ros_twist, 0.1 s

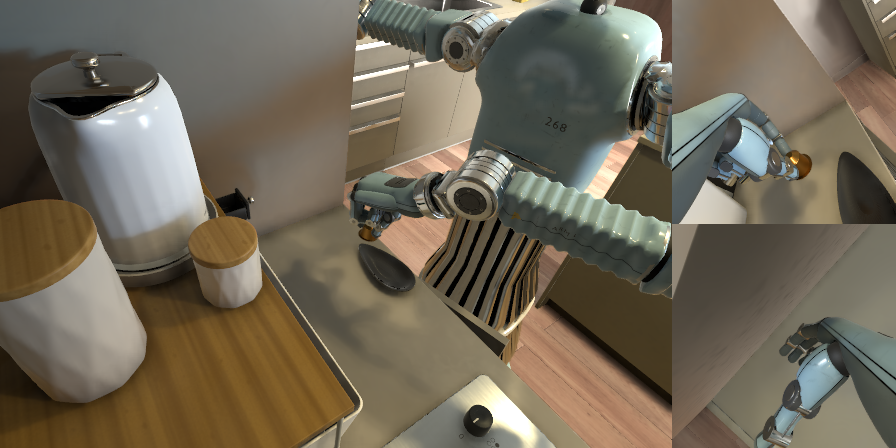R 372 -393 356, 0 0 -100, 100 0 0, 108, tips 16 23 126, 25 155 127, 7 155 127, -11 156 122, -28 156 103. L 412 -99 127, 5 -2 -100, -4 100 -2, 0, tips 16 -73 126, 17 -107 127, 7 -69 68, -10 -65 57, -22 -63 51. Camera 836 222 602, -54 -51 -67, -72 69 5

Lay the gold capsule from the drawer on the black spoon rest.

right_twist: {linear: {x: 0.000, y: 0.000, z: 0.000}, angular: {x: 0.00, y: 0.00, z: 0.00}}
right_gripper: {position: 0.108}
right_thumb: {thumb_x: 0.000, thumb_y: 0.000, thumb_z: 0.000}
right_index: {index_x: 0.000, index_y: 0.000, index_z: 0.000}
right_middle: {middle_x: 0.000, middle_y: 0.000, middle_z: 0.000}
right_ring: {ring_x: 0.000, ring_y: 0.000, ring_z: 0.000}
right_little: {little_x: 0.000, little_y: 0.000, little_z: 0.000}
left_twist: {linear: {x: -0.072, y: 0.093, z: -0.133}, angular: {x: 0.01, y: 0.33, z: 0.14}}
left_gripper: {position: 0.000}
left_thumb: {thumb_x: 0.000, thumb_y: 0.000, thumb_z: 0.000}
left_index: {index_x: 0.000, index_y: 0.000, index_z: 0.000}
left_middle: {middle_x: 0.000, middle_y: 0.000, middle_z: 0.000}
left_ring: {ring_x: 0.000, ring_y: 0.000, ring_z: 0.000}
left_little: {little_x: 0.000, little_y: 0.000, little_z: 0.000}
